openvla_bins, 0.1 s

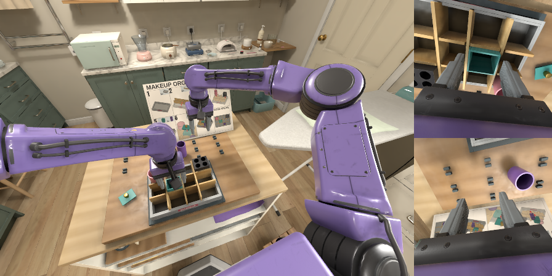R -28 -39 626, 0 70 72, -96 21 -20, 55. L -118 149 521, 0 70 72, -95 21 -21, 64. Base. Camera 585, 0 -70 -71

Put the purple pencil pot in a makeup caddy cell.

125 129 128 128 128 128 150 117 124 122 127 124 124 160 128 128 128
